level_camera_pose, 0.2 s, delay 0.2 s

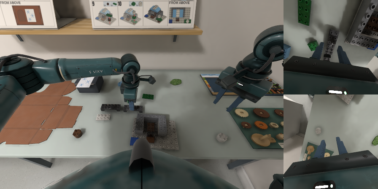R 290 302 247, 1 100 1, -63 0 78, 35. L -43 408 337, -1 100 0, -7 0 -100, 45. Base. Head 0 46. Camera 459, 0 72 70, 100 0 0
R572575312501600501437500578035 L489602334499600500493500400045 B500500500 E500500

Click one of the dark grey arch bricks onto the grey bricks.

R573576312 L489606334500600500493500400045
